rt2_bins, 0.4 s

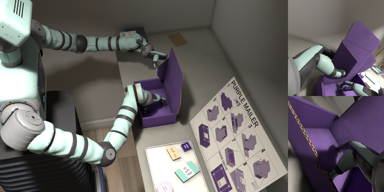R 525 34 863, 3 1 -100, 94 33 3, 81, tips 13 -8 102, 18 88 105, 3 90 105. L 593 140 997, -1 -97 -26, -100 1 0, 40, tips 12 -11 104, 18 -63 106, 4 -62 105. Base. Camera 306 -824 1956, 13 65 -75, 98 -20 0

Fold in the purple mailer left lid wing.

0 128 128 128 128 128 128 0 128 128 128 128 128 128 128 128 128 129 117 134 128 128 128 169 128 127 127 128 130 127 128 127 128 128 128 128
